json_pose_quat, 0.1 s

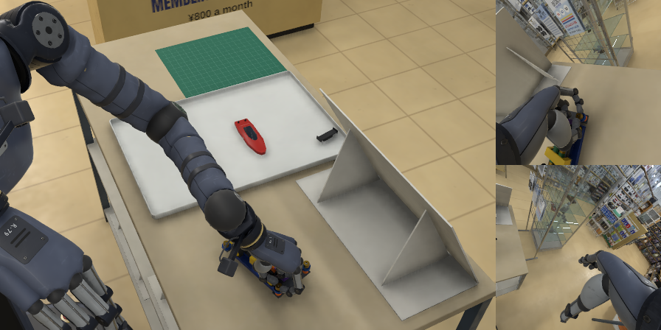R 472 -189 468, 0 0 -100, 100 0 0, 96, tips 15 -12 123, 21 106 124, 4 106 125, -13 107 122, -28 104 102. L 572 194 44, 0 0 -100, -95 -31 0, 0, tips 11 -36 107, 26 -55 108, 7 -45 70, -10 -42 63, -21 -40 56. Base. Camera 789 -417 1010, -30 65 -70, 91 42 0
{"right": {"position": [0.472, -0.189, 0.468], "rotation": [0.000, -0.708, -0.707, 0.000], "gripper": 0.096, "thumb": [0.015, -0.012, 0.123], "index": [0.021, 0.106, 0.124], "middle": [0.004, 0.106, 0.125], "ring": [-0.013, 0.107, 0.122], "little": [-0.028, 0.104, 0.102]}, "left": {"position": [0.572, 0.194, 0.044], "rotation": [0.001, 0.809, -0.587, 0.000], "gripper": 0.000, "thumb": [0.011, -0.036, 0.107], "index": [0.026, -0.055, 0.108], "middle": [0.007, -0.045, 0.070], "ring": [-0.010, -0.042, 0.063], "little": [-0.021, -0.040, 0.056]}, "base": [0.000, 0.000, 0.000]}

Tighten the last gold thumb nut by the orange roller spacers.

{"right": {"position": [0.473, -0.189, 0.468]}, "left": {"rotation": [0.001, 0.810, -0.587, -0.001], "gripper": 0.002, "thumb": [0.008, -0.035, 0.107], "index": [0.028, -0.058, 0.107], "middle": [0.007, -0.045, 0.069], "ring": [-0.010, -0.042, 0.062], "little": [-0.022, -0.040, 0.056]}}
